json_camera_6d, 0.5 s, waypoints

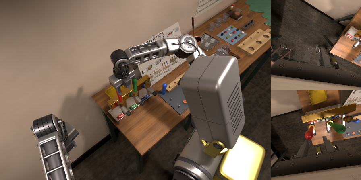R -56 -3 906, 3 57 82, 76 -55 35, 46. L -248 223 703, 2 57 82, 59 -68 45, 26. Base. Camera 1052, -3 -57 -82
{"right": {"position": [-0.056, -0.003, 0.906], "rotation": [-0.652, -0.614, 0.446, 0.758, -0.550, 0.351], "gripper": 0.046}, "left": {"position": [-0.248, 0.223, 0.703], "rotation": [-0.809, -0.474, 0.348, 0.588, -0.675, 0.445], "gripper": 0.026}, "base": [0.000, 0.000, 0.000]}

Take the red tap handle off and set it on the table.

{"right": {"position": [-0.081, 0.016, 0.942], "rotation": [-0.652, -0.617, 0.442, 0.758, -0.547, 0.354], "gripper": 0.046}, "left": {"position": [-0.248, 0.223, 0.703], "rotation": [-0.809, -0.474, 0.349, 0.588, -0.676, 0.445], "gripper": 0.026}, "base": [0.000, 0.000, 0.000]}
